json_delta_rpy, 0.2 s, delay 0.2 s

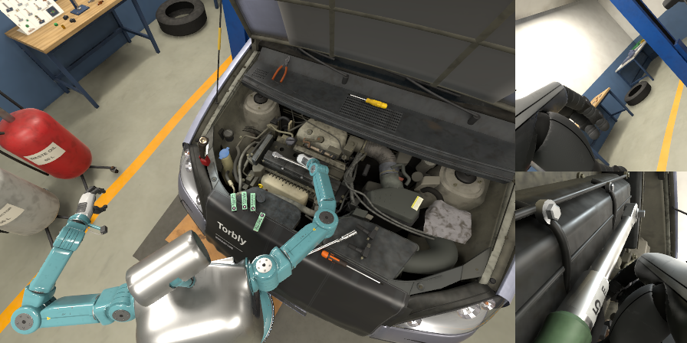R 664 -585 836, 52 -48 -70, 67 74 -1, 36, tips 10 11 124, 16 79 125, 6 45 63. L 500 360 1119, 50 0 -87, -87 0 -50, 46, tips 15 -16 124, 21 -77 125, 4 -77 125. Base. Camera 4 -256 2006, 48 -3 -88, -19 -98 -7

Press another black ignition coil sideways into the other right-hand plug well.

{"right": {"position": {"x": -1.0, "y": 0.0, "z": -1.9}, "grip": 0.22}}
